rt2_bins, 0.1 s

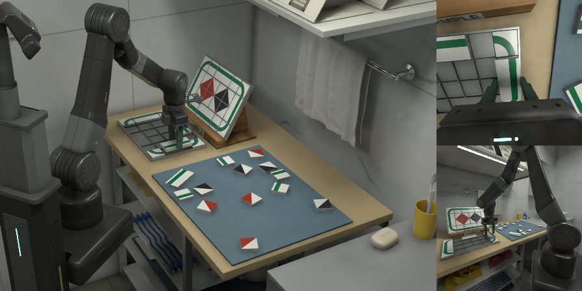R 495 -105 43, 0 0 -100, -59 -81 0, 48. Base. Camera -1330 -1089 1215, 79 36 -50, 42 -91 2

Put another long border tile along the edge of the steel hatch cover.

0 128 128 126 128 128 128 168 128 128 128
